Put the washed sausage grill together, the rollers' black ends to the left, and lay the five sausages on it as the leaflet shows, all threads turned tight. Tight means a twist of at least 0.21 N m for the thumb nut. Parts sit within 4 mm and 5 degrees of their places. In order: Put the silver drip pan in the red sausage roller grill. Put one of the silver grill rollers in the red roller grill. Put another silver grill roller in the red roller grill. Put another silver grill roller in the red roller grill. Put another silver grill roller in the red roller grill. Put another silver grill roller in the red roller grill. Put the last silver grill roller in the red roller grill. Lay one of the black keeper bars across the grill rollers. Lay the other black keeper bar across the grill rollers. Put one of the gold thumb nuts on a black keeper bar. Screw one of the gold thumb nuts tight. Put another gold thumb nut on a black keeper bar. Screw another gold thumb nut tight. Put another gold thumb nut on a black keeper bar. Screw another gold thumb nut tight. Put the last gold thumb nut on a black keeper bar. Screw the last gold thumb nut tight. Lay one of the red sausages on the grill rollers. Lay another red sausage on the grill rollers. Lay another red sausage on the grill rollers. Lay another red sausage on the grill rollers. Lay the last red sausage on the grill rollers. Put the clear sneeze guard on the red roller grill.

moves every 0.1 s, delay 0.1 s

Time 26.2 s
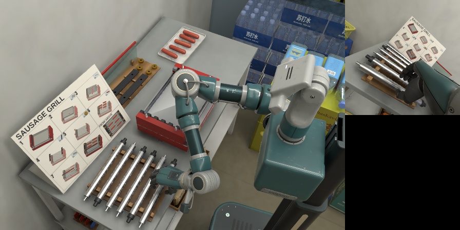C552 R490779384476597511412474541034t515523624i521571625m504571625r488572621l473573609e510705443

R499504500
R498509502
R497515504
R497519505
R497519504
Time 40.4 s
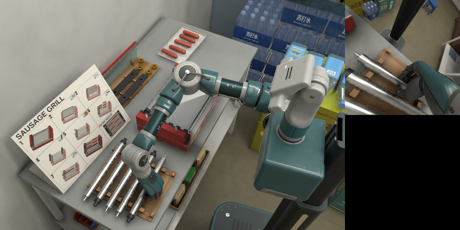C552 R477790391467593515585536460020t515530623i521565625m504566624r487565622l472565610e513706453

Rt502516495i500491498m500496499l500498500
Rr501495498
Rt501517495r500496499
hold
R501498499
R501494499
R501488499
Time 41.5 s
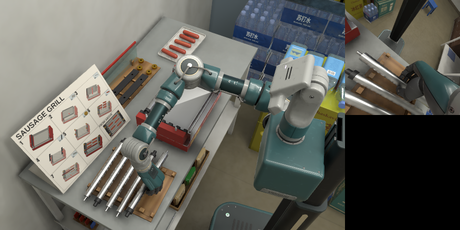C552 R478779393467593515584536460020t516531624i521565625m504565625r487565622l472563610e514701455

R509453537501501503500
R510461544502501504500
R511474550503501504500
R512485554503501504500t500516495i500490497m501496499
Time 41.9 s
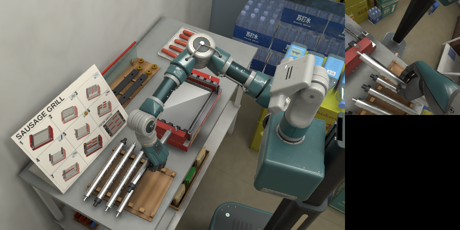C552 R481761412462591518582542460020t516531624i521565625m504565625r487564622l472563610e525688472

R512494557502501504500e534494540
R512497558502501504500e536496538
R513498558502501504500
R513498557503501504500
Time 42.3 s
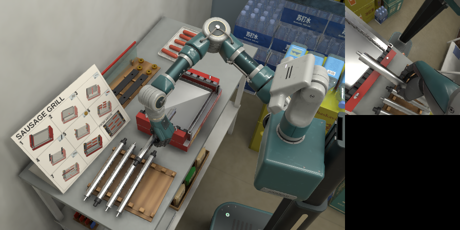C552 R485759432457588520579547460020t516531624i521565625m504565625r487565622l472563610e536686485

R512497557503501504500
R512498557503501504500
R513499558503501504500
R513499558503501504500e542507522
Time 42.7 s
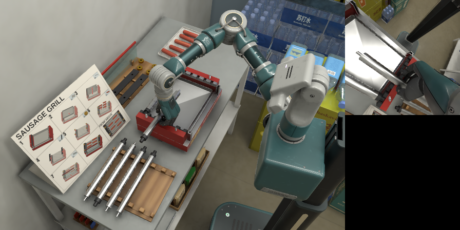C552 R489759456452585523575553461020t516531624i521565625m504566625r487565622l472563610e553688498

R513499558503501504500e542507519
R512500556502501504500e539510516
R511506552502501504500e535513513
R510512545503501503500e528514510
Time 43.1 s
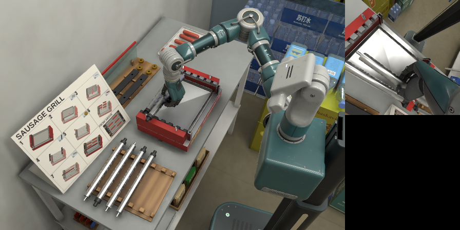C552 R494759480448581526572558461020t516531624i521565625m504566625r487565622l472563610e570691506

R507515530503501502500e517511506
R504514516e510508504
R502508505501500501500e503503501
Re503502501
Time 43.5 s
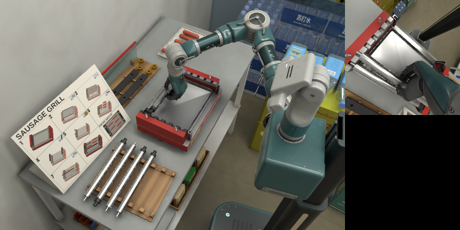C552 R496765492446579528570561462020t516531624i521565625m504566625r487565622l472563610e578696509

hold
R501499498
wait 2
Rt499515495m500495498r501496499
R500499498
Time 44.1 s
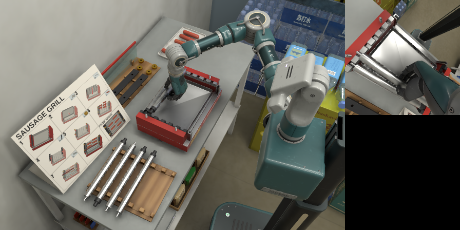C552 R496765492445579528570561463020t516531624i521565625m504565625r487565622l472563610e578696509

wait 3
R501499498
R502501499500499500500
R502503499501498500500
R502506499501498499500
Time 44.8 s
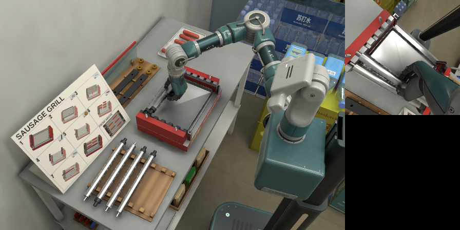C552 R496765492445579528570561463020t516531624i521565625m504565625r488564622l472563610e578696509

R501507499501498499500
R501508499
R501508499501499500500
R501508499
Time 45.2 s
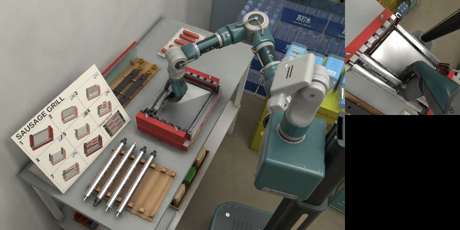C552 R496768492446579527571561465020t516530624i521565625m504565625r488564622l472563610e577697509

R501505498
R501503499t499512497i499492498m500497499r500497499
Rt500504499i500497499m500499499r500499500
Rt500499500i500501500m500501500r500501500l500501500
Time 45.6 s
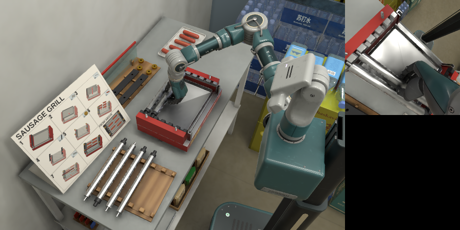C552 R496771492445579528572561466020t516530624i521565625m504565625r488564622l472563610e577698509

Rt500499500r500502500l500502500
Rt500498500i500502500m500502500r500502500l500503500
Rt500498500i500502500m500503500r500503500l500503500
Rt500497500i500504500m500504500r500503500l500504500
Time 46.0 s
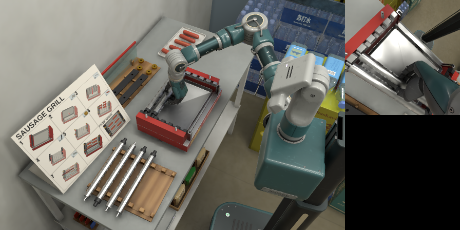C552 R496771492445579528571561466024t516528624i521567625m504567625r488567622l472566610e577698509

Rt500497500i500502500m500502500
hold
hold
Rt500498500
hold
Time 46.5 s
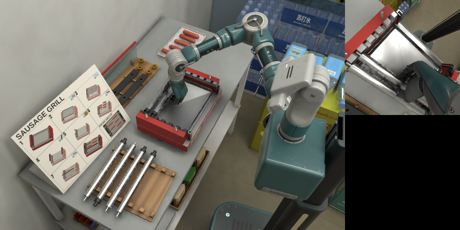C552 R496771492445579528571561466030t516525624i521570625m504570625r488569622l472569610e577698509

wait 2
R502496497
R505491495i500501500r500501500
R507480491500498500500t500498500r500503500l500503500
R507472487499494498500m500501500l500505500
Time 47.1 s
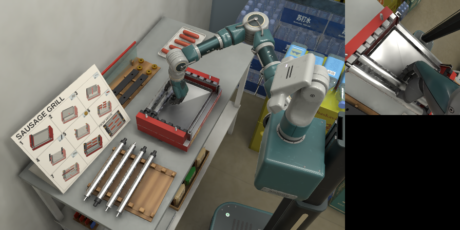C552 R497769491445579527572561466031t516524624i521570625m504570625r488570622l472569610e578698509

R501470477498483494500e493485496
R493475468498471491500t499499501
R485485459499460487500
R482494454500454485500
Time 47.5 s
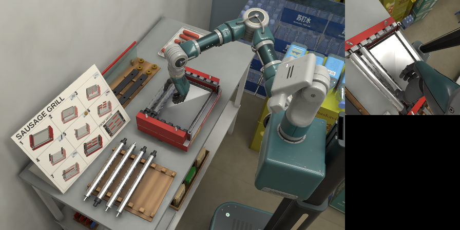C552 R497759481447584510583554487034t515522624i521571625m504571625r488572622l472574610e575693508

R481499450502451484500
R481500449504451485500e443488469
R481502447507451486500
R481503447510451487500
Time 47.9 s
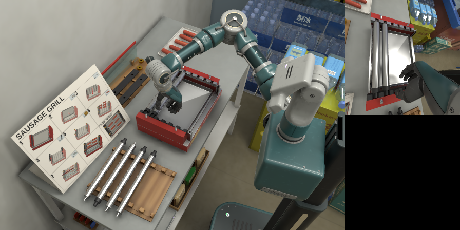C552 R489759457473595483578531555034t515522625i521571625m504571625r488572622l472574610e548687494

R481506446512450489500
R482509446513451491500
R483512445515451494500e458495447
R483515445516451497500
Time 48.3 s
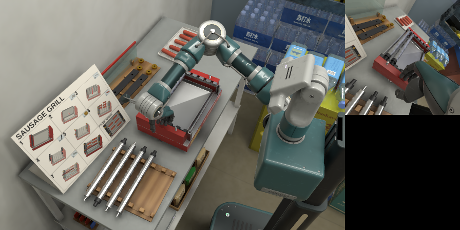C552 R483762439495599489534512593034t515522625i521571625m504571625r488572622l472574610e532685480

R484518444516451500500
R485520445516451503500
R485521445516451506500
R486521446515451508500e483508459
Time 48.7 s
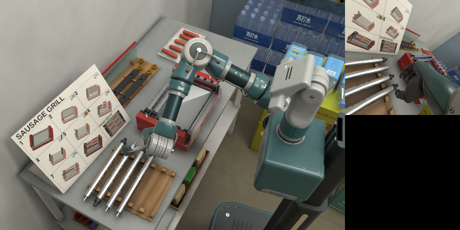C552 R477769418496599509467490594034t515522625i521571625m504571625r488572622l472574610e519685458

R487521448513453509500e486519473
R489520453510456510500e488533487
R492516464507466509500e492533500
R495510476504477507500e496525505
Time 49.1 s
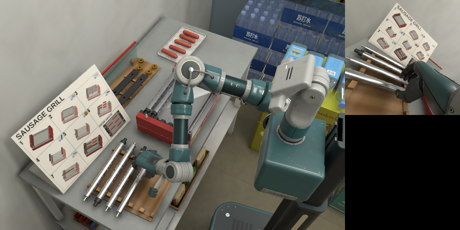C552 R471777398475595517421470553034t515522625i521571625m504571625r488572622l472574610e513692445

R497505489501488505500e499514505
Re500507504
R500500500
hold
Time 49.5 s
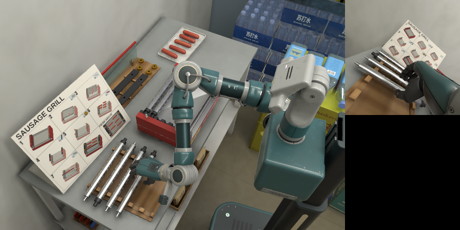C552 R470779393467593515415464539034t515522625i521571625m504571625r488572622l472574610e512698446

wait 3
R501500500
hold
R500500500
hold
hold
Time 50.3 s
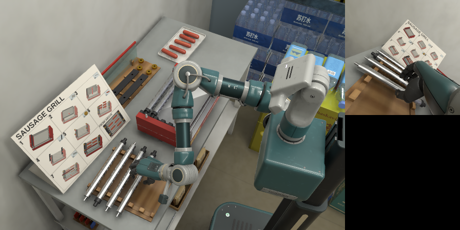C552 R470779394467593514416464540034t515522625i521571625m504571625r488572622l472574610e512698447

hold
R500504501
R499509502
R498515503501500500500
R497519503e499519503
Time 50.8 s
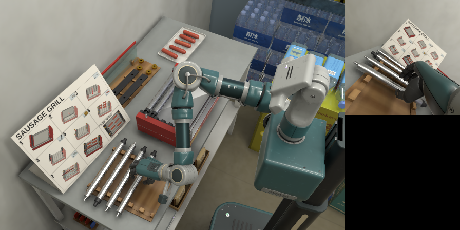C552 R469781394467593514416464540034t515522625i521571625m504571625r488572622l472574610e511699447

R496518502e499522504
R496515502e500521505
R497509501e500511502
R499507501e499509503
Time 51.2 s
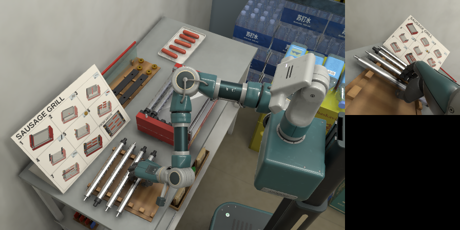C552 R467788395467593515416464540034t515522625i521571625m504571625r488572622l472574610e511706448

Rt501504500i500497500m500498501r500496499l500498500
R500503500t500506500i500492500m500493501r500494499l500492500
Rt500506500i500490500m500490500r500494500l500489500
Rt500506500i500495500m500494500r500495500l500495500
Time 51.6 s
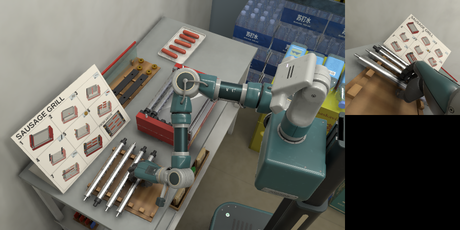C552 R467789395467593515415464540029t515524625i521568625m504569626r488569621l472571610e511708448

Rt500505500i500501500m500500499r500495500l501496499
Rt501504499i499496499m500498499r500492500l500495500
Rt501511497i499492498m500495498r500499500l500495500
Rt502518494i499487496m500492498r500496499
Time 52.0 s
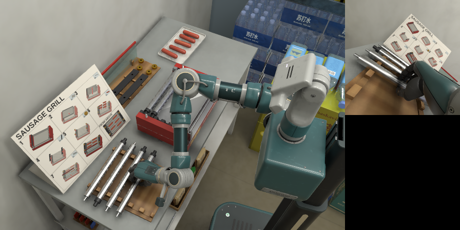C552 R467789396467593515416464540022t515528625i521565626m504565625r487564623l472562609e511709448

Rt502520493r500495498
Rt502520493i500488496r500496499l500499500
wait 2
R502495499
R502488500500501499500
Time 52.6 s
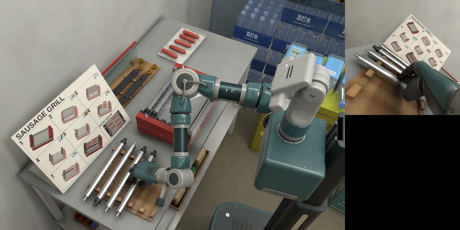C552 R467789396467593515415464539019t515529624i521563625m504564626r487564622l472559609e511708448

R503476502499504499500
R505466506498509498500
R508460516497517495500
R510458525495526493500
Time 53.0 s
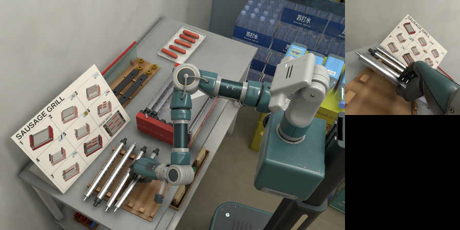C552 R468782397470594516417466544019t516529624i521563625m504563626r487563622l472559609e512704450

R512460531493532492500
R512465533492534492500t500520494r501496499e510484519
R513474535491534493500e511475514
R513481535490535494500e513468512
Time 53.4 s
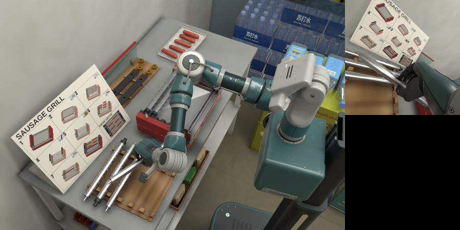C552 R473765411488598515443481580019t516529624i521563625m504563625r487562622l472559609e516694459

R513487535490536495500e513474514
R513490535489536496500e515482519
R514493536489535498500e517481520
R514492536489535500500e520481523
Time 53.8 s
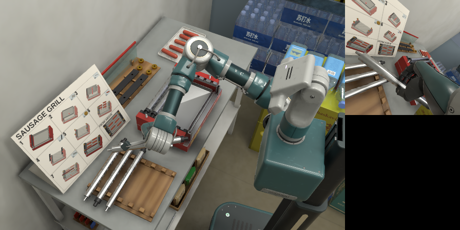C552 R478761423499600505481495598019t516529624i521563625m504563625r488562622l472559609e521687464

R515492536489535501500e522489528
R515493536489535502500t499520494e524499534
R515494536489535503500
R516494535490534504500
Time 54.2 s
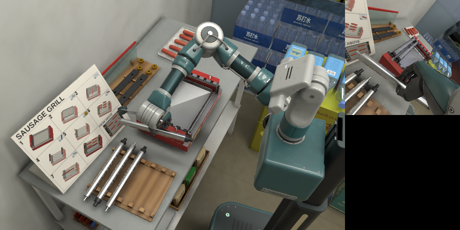C552 R483758437497599490529510595019t516529624i521563625m504563625r488562622l472559609e530682475

R517495534491534506500
R517497533492534507500
R516498533492535508500
R516499533493535508500e540506529
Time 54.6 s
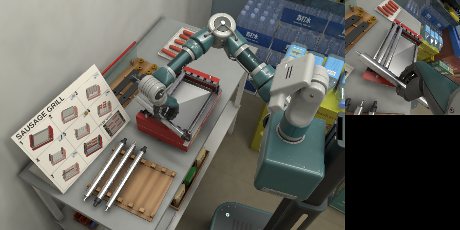C552 R489757451482597482568526569019t516529624i521563625m504563625r488562622l472559609e543685490

R517500533495534509500e541508527
R517501532496534510500e543514526
R517502532497534510500t498520493i499489497
R517503531498535511500
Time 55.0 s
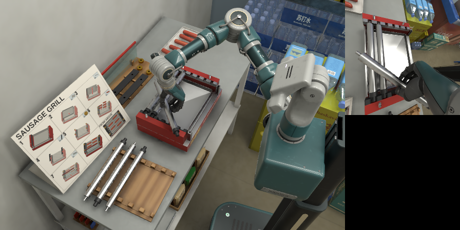C552 R494757465462592488587540527019t516529624i521563625m504563625r488562622l472559609e560688502

R516504530500535511500
R515506529502534510500
R514510528503532509500
R512514524503528508500
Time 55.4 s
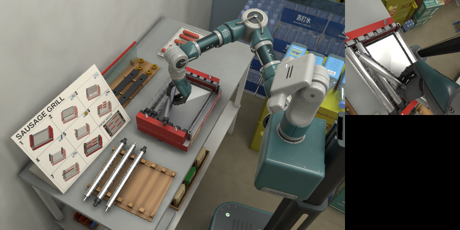C552 R501759481447584513581555480019t515529624i521563626m504563626r488562622l472559609e579695509

R509515516502519506500
R505513508501510504500
R502507502501504501500
R501502499
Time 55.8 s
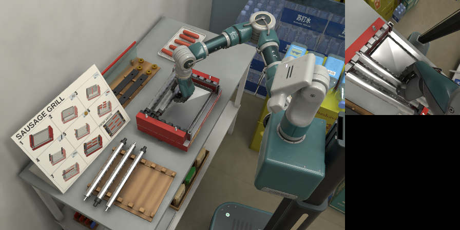C552 R503765488445579528570561463019t515529624i521563626m504563626r488562622l472559609e584699510

R501499498500500500500
hold
hold
R501499499
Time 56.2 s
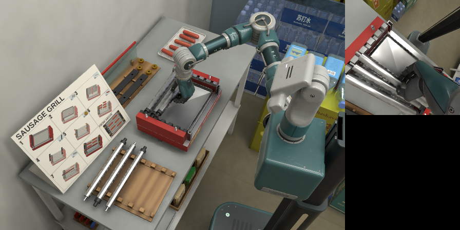C552 R503765488446579528570561463019t515529624i521563626m504563626r488562622l472559609e584699510

R501501499501499500500
R503503499501498500500
R504505499501497501500e504498500
R503506499e502501500
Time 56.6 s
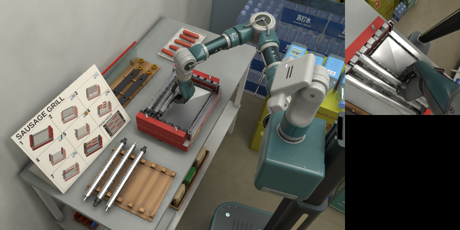C552 R504766488445579528570561464019t515529624i521563626m504563626r488562622l472559609e584699511

R502507499501498501500e501502500
R502509499
R501508499500499500500t497519494r500495498
R501505499
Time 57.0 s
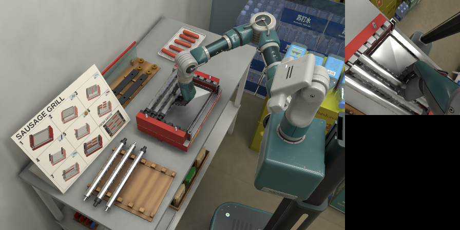C552 R504770488444578527571562467019t515529624i521563626m504563626r488562622l472559609e584699511

R500503499t498515496i500491498m501496499r500496499
Rt500505499i500497500m500499500r500499500
Rt501500500i500501500m500501500r501501500l500501500
R501499498t500499500i500502500m500501500r501502500l500502500
